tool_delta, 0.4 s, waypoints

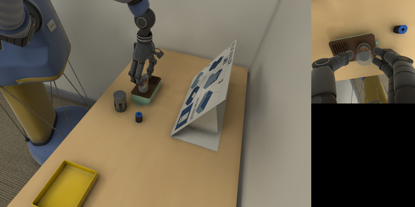R -26 569 757, 0 100 0, -57 0 -82, 50, tips 0 -37 177, 15 36 178, -15 36 178. Base. Camera 686, 3 69 72, 100 -5 0

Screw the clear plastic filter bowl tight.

R498501500500500411499t500500500i500500500m500500500 B500500500
